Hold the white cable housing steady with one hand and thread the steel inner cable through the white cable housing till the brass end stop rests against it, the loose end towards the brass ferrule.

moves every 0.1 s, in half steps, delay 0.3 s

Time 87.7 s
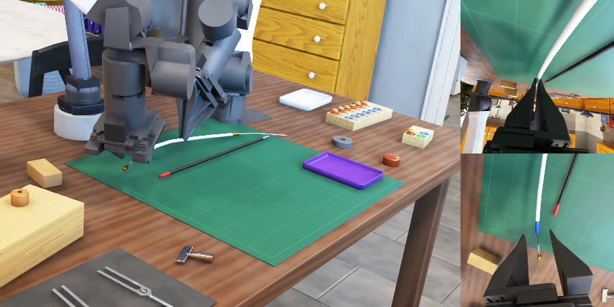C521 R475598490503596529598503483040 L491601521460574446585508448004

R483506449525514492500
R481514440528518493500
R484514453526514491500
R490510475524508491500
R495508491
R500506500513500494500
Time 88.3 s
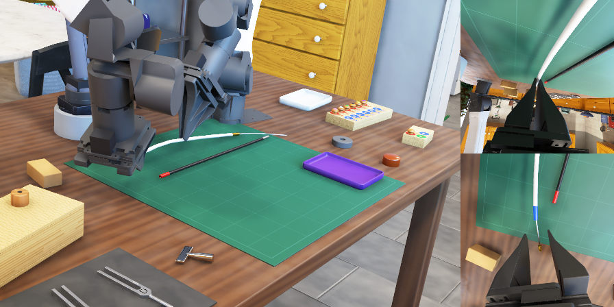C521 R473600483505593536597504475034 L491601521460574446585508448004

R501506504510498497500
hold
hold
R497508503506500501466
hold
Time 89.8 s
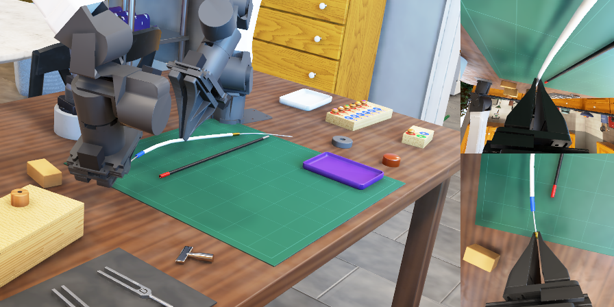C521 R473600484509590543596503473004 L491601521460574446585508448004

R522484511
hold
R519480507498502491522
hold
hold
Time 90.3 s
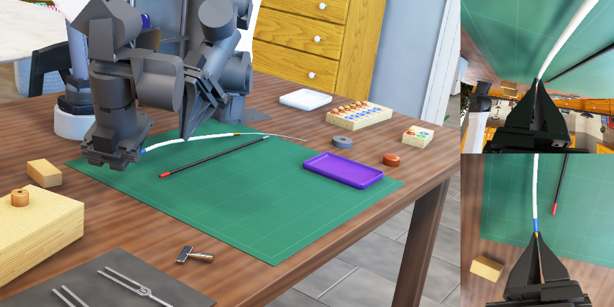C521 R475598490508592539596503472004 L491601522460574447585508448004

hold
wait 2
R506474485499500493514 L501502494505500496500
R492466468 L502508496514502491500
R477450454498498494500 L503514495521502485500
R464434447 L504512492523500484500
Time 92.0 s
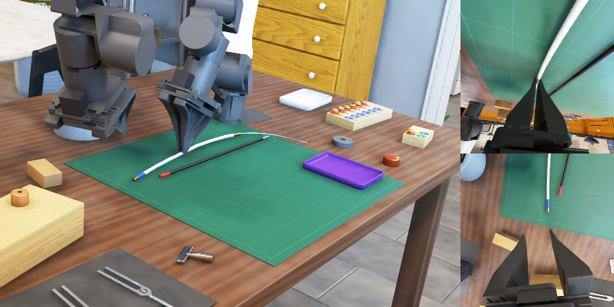C521 R466584482509592538596502472040 L491607521469588464585508448004

L507482499499500496500
L514456491495500494500
L519426492493502495500
L519400489
L525398492494502499500
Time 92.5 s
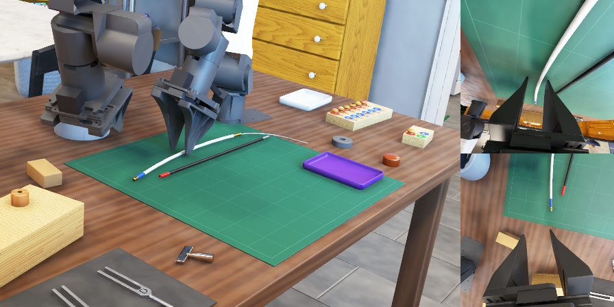C521 R464583482507592539596504473040 L491607522467588465585511448030

L528412505
L530440517509504498500
L528458521514504498500
L522472518
L516480513
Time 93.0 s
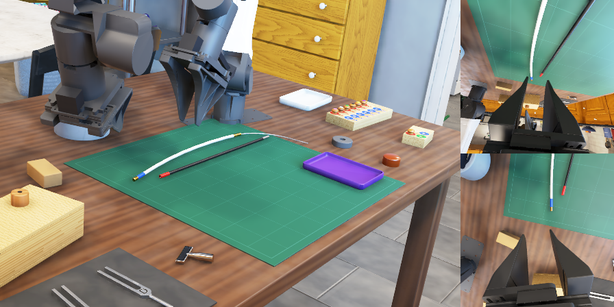C521 R464583482507592539596504473040 L494591518469586458585506448030

L509488511
hold
L499494506506504501500
hold
hold
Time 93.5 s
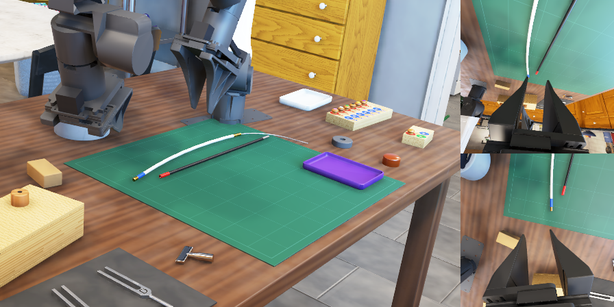C521 R464583482507592539596504473040 L498587519470588462585507448030

hold
hold
L499492498
hold
hold
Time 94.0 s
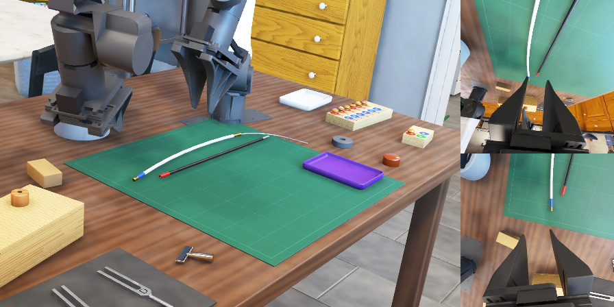C521 R464583482507592539596504473040 L498587520470589465585508448030

hold
L499492498500502503500
hold
hold
hold
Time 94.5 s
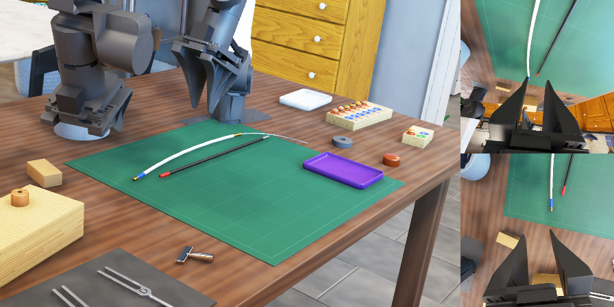C521 R464583482507592539596504473040 L498587520470589465585508448030

hold
hold
hold
hold
hold
hold
L500494497
done
